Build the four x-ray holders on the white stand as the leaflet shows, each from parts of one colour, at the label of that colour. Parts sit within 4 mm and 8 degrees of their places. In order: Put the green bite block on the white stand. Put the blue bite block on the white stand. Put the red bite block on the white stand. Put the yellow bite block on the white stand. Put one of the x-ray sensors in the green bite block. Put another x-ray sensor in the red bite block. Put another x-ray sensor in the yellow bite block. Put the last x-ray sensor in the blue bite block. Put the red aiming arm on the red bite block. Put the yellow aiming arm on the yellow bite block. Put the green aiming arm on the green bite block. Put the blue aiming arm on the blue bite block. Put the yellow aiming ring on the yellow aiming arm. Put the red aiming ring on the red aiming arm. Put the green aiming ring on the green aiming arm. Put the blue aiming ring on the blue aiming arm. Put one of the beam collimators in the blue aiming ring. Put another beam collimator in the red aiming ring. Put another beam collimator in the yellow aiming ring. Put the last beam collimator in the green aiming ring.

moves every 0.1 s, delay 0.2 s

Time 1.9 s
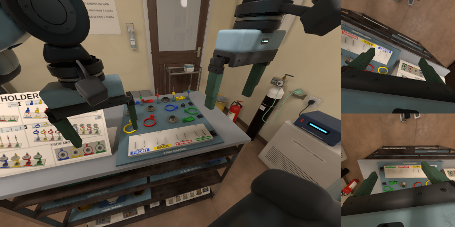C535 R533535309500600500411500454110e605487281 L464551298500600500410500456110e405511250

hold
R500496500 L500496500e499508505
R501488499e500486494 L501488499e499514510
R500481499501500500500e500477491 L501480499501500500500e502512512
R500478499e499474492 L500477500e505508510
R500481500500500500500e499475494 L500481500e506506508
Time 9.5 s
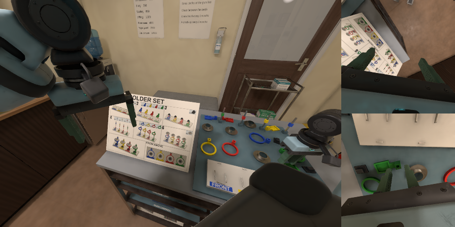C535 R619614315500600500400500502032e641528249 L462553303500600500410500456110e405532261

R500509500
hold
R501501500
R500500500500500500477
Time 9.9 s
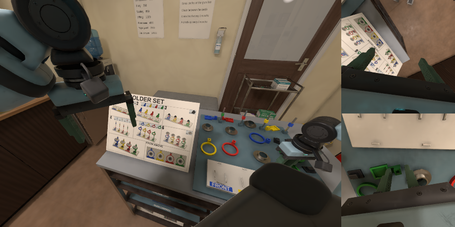C535 R619620315500600500400500502032e641529251 L462553303500600500410500456110e405532261

R500500500
hold
hold
hold
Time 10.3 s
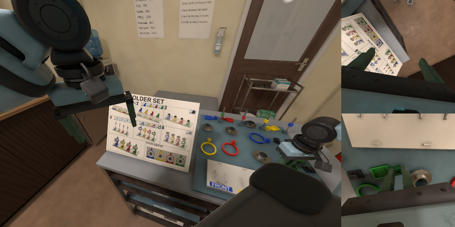C535 R619620315500600500400500502015e641529251 L461553303500600500410500456110e405532261

hold
R500488499500506500500
R501477497500515500500
R502474492500527500500
R503477488499538500500e497491481
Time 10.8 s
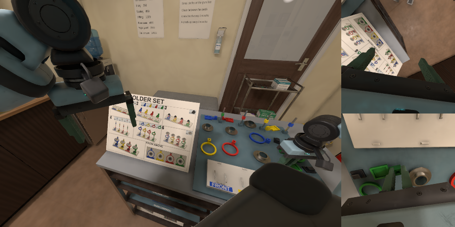C535 R619615315500600500401500513015e641527248 L461553303500600500410500456110e405532261

R505482485500543500500e496491479
R505489483500543500500e495490480
R506493483500544500500e494489482
R505496482500544501500e494489483
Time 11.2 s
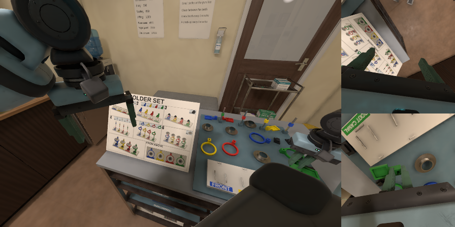C535 R621607308500600500427500568015e639522239 L461553303500600500410500456110e405532261

R505499482500544501500e494489483
R506503482500543500500e494490485
R506508482499540500500e494493489
R505512485499534500500e496495493
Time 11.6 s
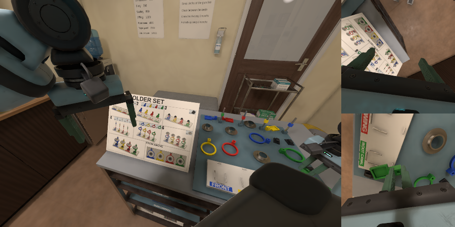C535 R623606300500600501486499599015e636518232 L461553303500600500410500456110e405532261

R503515491500525500500e499499499
R502514496500515500500
R501509498500507500500
R500503500
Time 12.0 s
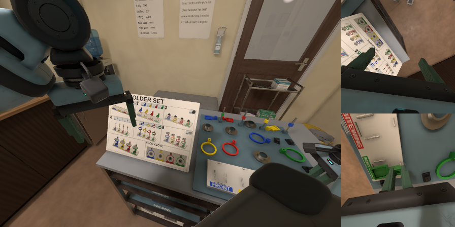C535 R625612296500600500525500597015e636517231 L461553303500600500410500456110e405532261

hold
hold
R499502500
R499505500
R499506500500499499500
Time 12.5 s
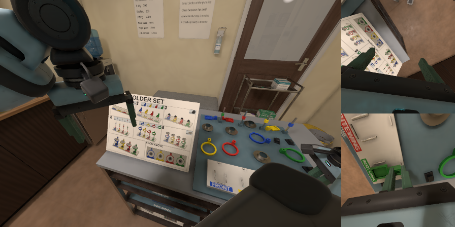C535 R625613296500600500527500596015e636517231 L462553303500600500410500456110e405532261

R500506500
R500506500
R500504500
hold
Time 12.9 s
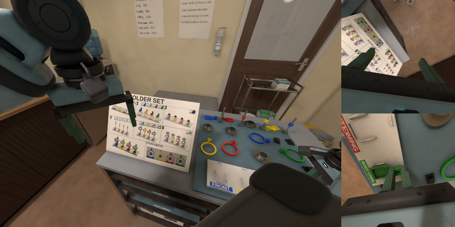C535 R625615296501600500526500597015e636517233 L462553303500600500410500456110e405532261

hold
R500501500
hold
R500501500500500500511
hold
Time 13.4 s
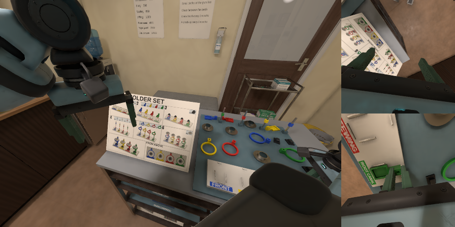C535 R625616296501600500526499597015e636517233 L462553303500600500410501456110e405532261

hold
hold
R500497500
R500486500
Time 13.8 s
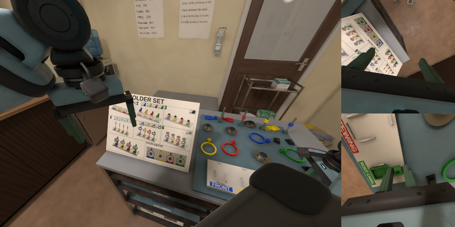C535 R624616296501600500526499597026e636517233 L461553303500600500410500456110e405532261

R498475502500497500500
R489469513500487500500e499497497
R479467525500477500506
R472473534500470501500
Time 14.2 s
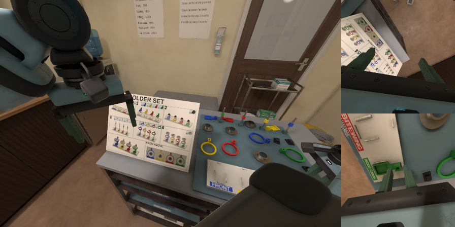C535 R623607298501600501518499598026e635515231 L461553303500600500410500456110e405532261

R469480540500466500500
R469485543500462500500e509517546
R469487543500459500500e508522549
R471489543500457500500e505525550
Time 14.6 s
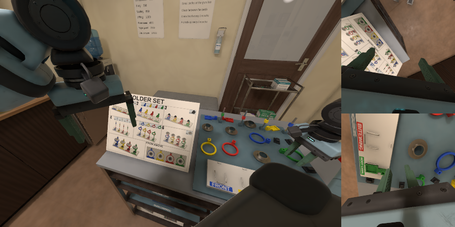C535 R610597315501600501467499594032e639519247 L462553303500600500410500456110e405532261

R473492543500457500500
R474494543500457500500
R475494543500457500500
R477495543500456500500
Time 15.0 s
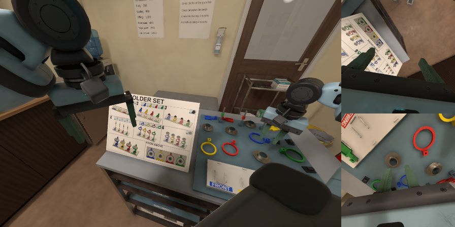C535 R598593334500600500416500554032e639531269 L461553303500600500410500456110e405532261

R478496544500456500500
R479497545501456500500
R480498546501456500500
R481498547501457500500e465532544
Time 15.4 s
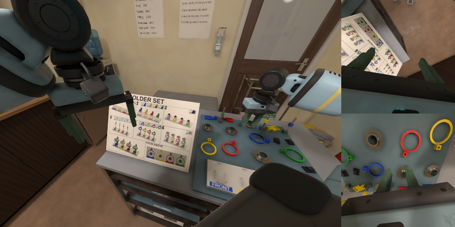C535 R588591354500600500401500489032e631548292 L461553303500600500410500456110e405532261

R481499549501457499500e459523543
R482500551501457499500e454515542
R483502552501460500500e453506537
R485504551501465500500e455493532
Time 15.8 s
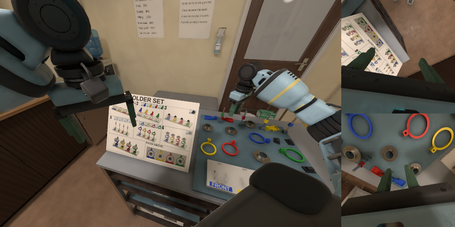C535 R579591376500600499428499430032e613560311 L461553303500600500410500456110e405532261

R487505547502470499500e455487529
R491514540502476499500
R494529531502482499500
R498540520502489499500
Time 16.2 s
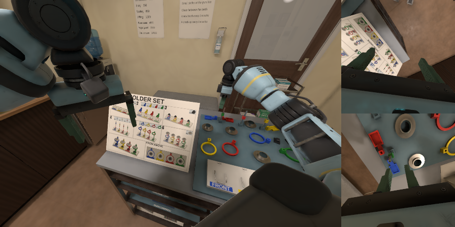C535 R573594396500600498468498405032e593557324 L461553303500600500410500456110e405532261

R501544509
R503539503
R502529501
R501517500
